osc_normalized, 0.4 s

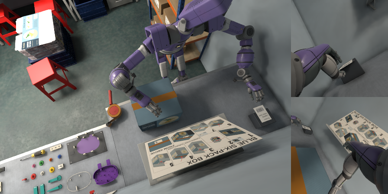R 475 -406 1201, 31 11 -94, 77 55 32, 96, tips 15 -36 106, 21 130 107, 4 131 108, -13 131 104. L 622 366 892, 82 -3 -57, -57 2 -82, 31, tips 15 -21 124, 21 -66 125, 4 -68 125, -12 -69 122. Base. Camera 740 -450 2097, -34 5 -94, 35 93 -8

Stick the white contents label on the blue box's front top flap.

[0.000, 0.000, 0.000, 0.000, 0.000, 0.000, -1.00, 0.000, 0.000, 0.000, 0.000, 0.000, 0.000, 0.000, 0.000, 0.000, 0.000, 0.000, 0.000, 0.156, -0.018, -0.038, -0.001, 0.000, 0.014, 0.36, -0.003, 0.008, 0.003, -0.003, -0.018, 0.003, 0.000, -0.008, 0.002, 0.000, 0.000, 0.000, 0.000, 0.000, 0.000]
